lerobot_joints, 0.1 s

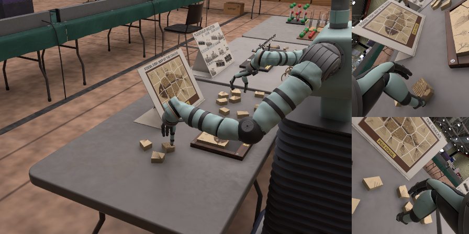R joints 28 53 -37 123 52 -96 91, 450 -227 103, 0 0 -100, 100 -8 0, 53, tips 12 6 105, 18 71 105, 3 72 105. L joints 31 40 -11 75 86 -76 -18, 555 315 53, 1 -1 -100, -73 68 -1, 61, tips 13 -2 105, 18 -77 106, 3 -76 105. Torso joints 253. Base. Camera -56 1443 771, 41 -80 -44, -88 -47 2
{"right_j1.pos": 27.7, "right_j2.pos": 53.0, "right_j3.pos": -37.4, "right_j4.pos": 122.9, "right_j5.pos": 51.6, "right_j6.pos": -95.8, "right_j7.pos": 91.0, "right_grip.pos": 65, "right_thumb_x.pos": 12.3, "right_thumb_y.pos": 6.4, "right_thumb_z.pos": 104.6, "right_index_x.pos": 18.0, "right_index_y.pos": 71.3, "right_index_z.pos": 105.2, "right_middle_x.pos": 3.2, "right_middle_y.pos": 71.9, "right_middle_z.pos": 105.2, "left_j1.pos": 31.1, "left_j2.pos": 39.7, "left_j3.pos": -11.1, "left_j4.pos": 75.1, "left_j5.pos": 86.2, "left_j6.pos": -75.6, "left_j7.pos": -18.2, "left_grip.pos": 76, "left_thumb_x.pos": 12.7, "left_thumb_y.pos": -2.3, "left_thumb_z.pos": 104.6, "left_index_x.pos": 17.8, "left_index_y.pos": -76.6, "left_index_z.pos": 105.5, "left_middle_x.pos": 3.1, "left_middle_y.pos": -76.3, "left_middle_z.pos": 105.1, "t1.pos": 252.7, "forward.pos": 0.0, "left.pos": 0.0, "turn_left.pos": 0.0}

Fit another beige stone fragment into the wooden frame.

{"right_j1.pos": 27.7, "right_j2.pos": 53.0, "right_j3.pos": -37.4, "right_j4.pos": 122.9, "right_j5.pos": 51.6, "right_j6.pos": -95.9, "right_j7.pos": 91.0, "right_grip.pos": 65, "right_thumb_x.pos": 12.4, "right_thumb_y.pos": 6.7, "right_thumb_z.pos": 104.6, "right_index_x.pos": 18.0, "right_index_y.pos": 71.1, "right_index_z.pos": 105.1, "right_middle_x.pos": 3.2, "right_middle_y.pos": 72.1, "right_middle_z.pos": 105.3, "left_j1.pos": 31.2, "left_j2.pos": 39.7, "left_j3.pos": -11.1, "left_j4.pos": 74.6, "left_j5.pos": 86.4, "left_j6.pos": -75.5, "left_j7.pos": -18.7, "left_grip.pos": 76, "left_thumb_x.pos": 12.7, "left_thumb_y.pos": -2.2, "left_thumb_z.pos": 104.6, "left_index_x.pos": 17.8, "left_index_y.pos": -76.8, "left_index_z.pos": 105.5, "left_middle_x.pos": 3.1, "left_middle_y.pos": -76.5, "left_middle_z.pos": 105.1, "t1.pos": 252.7, "forward.pos": 0.0, "left.pos": -0.2, "turn_left.pos": 0.0}
